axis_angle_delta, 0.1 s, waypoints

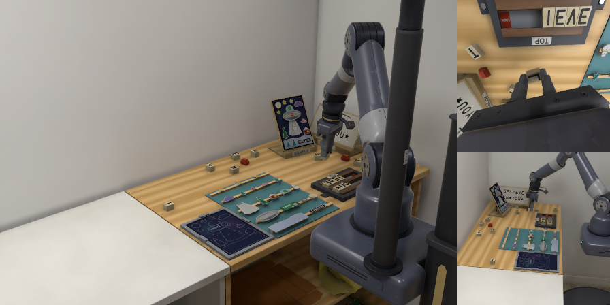R 504 -280 85, 10 1 -99, -26 96 -2, 29. Base. Camera -676 1090 844, 72 -57 -39, -62 -78 -1

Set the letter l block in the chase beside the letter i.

position: -4.3 0.2 0.0; rotation: -0.13 -0.10 0.99 31.6; gripper: 2.0
base: 0.0 0.0 0.0
